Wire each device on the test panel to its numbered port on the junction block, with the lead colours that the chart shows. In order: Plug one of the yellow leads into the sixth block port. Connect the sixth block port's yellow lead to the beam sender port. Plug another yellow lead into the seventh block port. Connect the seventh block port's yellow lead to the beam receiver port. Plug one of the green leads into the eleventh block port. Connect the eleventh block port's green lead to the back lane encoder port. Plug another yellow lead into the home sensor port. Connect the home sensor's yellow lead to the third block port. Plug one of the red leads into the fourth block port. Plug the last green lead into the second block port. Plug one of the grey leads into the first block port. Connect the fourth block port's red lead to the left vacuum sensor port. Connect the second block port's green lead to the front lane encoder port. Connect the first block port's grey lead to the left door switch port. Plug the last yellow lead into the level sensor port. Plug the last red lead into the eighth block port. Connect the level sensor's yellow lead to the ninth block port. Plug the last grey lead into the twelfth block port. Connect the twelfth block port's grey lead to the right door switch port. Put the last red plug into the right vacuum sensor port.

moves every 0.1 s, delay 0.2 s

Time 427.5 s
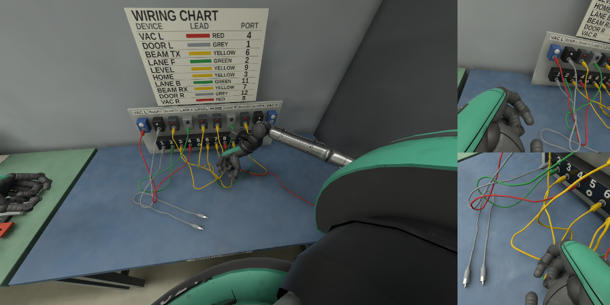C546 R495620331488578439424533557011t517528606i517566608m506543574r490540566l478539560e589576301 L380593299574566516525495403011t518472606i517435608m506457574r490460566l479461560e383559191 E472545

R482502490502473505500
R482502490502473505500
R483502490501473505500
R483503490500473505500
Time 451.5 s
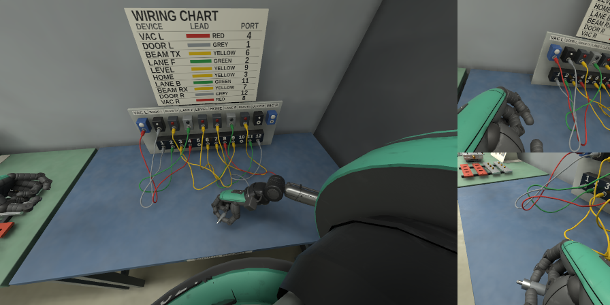C546 R493628304463583458425500566002t518533607i519555610m507545562r490542556l478542551e604578271 L380593299574566516525495403011t518472606i517435608m506457574r490460566l479461560e383559191 E472545

R507473544500512499500
R509474541500513498500
R512476537499516498500
R515478534498518497500
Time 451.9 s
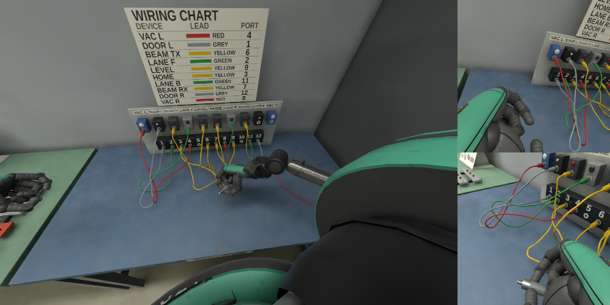C546 R495616323457583464437501577002t518533607i519554609m507545562r490543556l478542551e603578277 L380593299574566516525495403011t518472606i517435608m506457574r490460566l479461560e383559191 E472545

R519481529497521496500
R522482526496523495500
R524483523495524496500
R525484522494525496500
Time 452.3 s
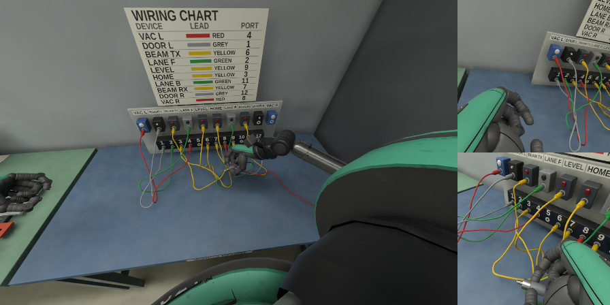C546 R502608337453584474460506591002t518533607i519554609m507545562r490543556l478542551e603577278 L380593299574566516525495403011t518472606i517435608m506457574r490460566l479461560e383559191 E472545

R525485521493526496500
R525485521493526496500
R525485521493526497500
R525484522493526498500
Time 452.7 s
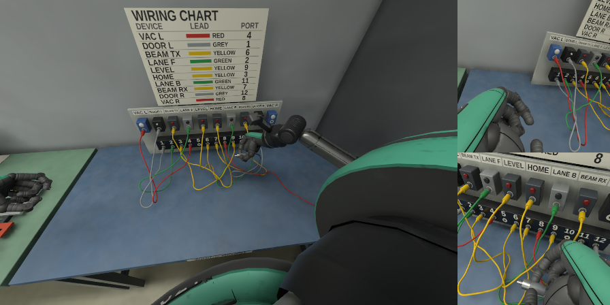C546 R512601347449585483496517598002t518533607i519554609m507545562r490543556l478542551e603577279 L380593299574566516525495403011t518472606i517435608m506457574r490460566l479461560e383559191 E472545

R525484522493526499500
R525484521493525499500
R525485521492525500500
R525486521493526500500
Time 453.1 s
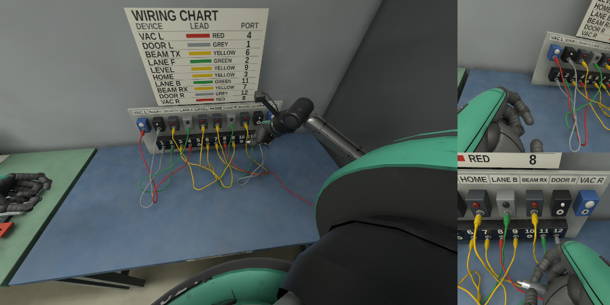C546 R522594356446584494532527591002t518533607i519554609m507545562r490543556l478542551e601577284 L380593299574566516525495403011t518472606i517435608m506457574r490460566l479461560e383559191 E472545

R522489519494526501500
R519492517496526501500
R515498515498526501500
R511504512500526501500
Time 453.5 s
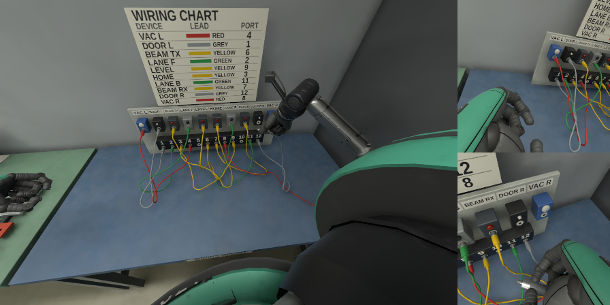C546 R532589365445583506562536570002t518533607i519554609m507545562r490543556l478542551e598575290 L380593299574566516525495403011t518472606i517435608m506457574r490460566l479461560e383559191 E472545

R506511509503526500500
R502516507504525499500
R500519508505523498500
R498520510505522498500
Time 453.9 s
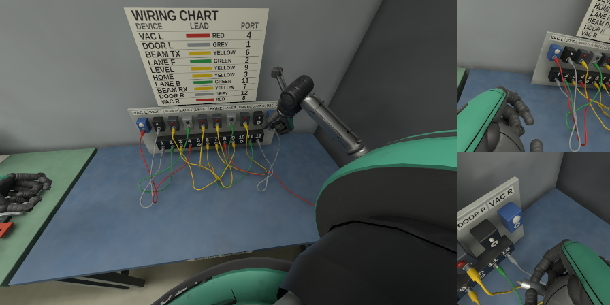C546 R536592371450582527583536543002t518533607i519554609m507545562r490543556l478542551e594578293 L380593299574566516525495403011t518472606i517435608m506457574r490460566l479461560e383559191 E472545

R497520513504519498500e483508510
R496519516502515498500e482506511
R497518520501512499500e481506512
R497516521501509499500
